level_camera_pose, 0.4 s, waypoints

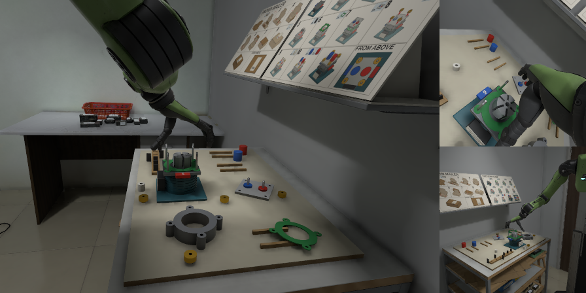R -86 232 709, 3 100 0, 86 -3 50, 96, tips 15 -34 109, 21 128 108, 4 127 111, -13 114 113. Base. Camera 1193, 2 30 95, 100 -7 0
R479558427503600500586497550096t500500500i500500500m500500500r500500500 B500500500

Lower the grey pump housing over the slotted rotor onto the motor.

R479557427504600500586497550096t500498497i500502499m500504497r500515492
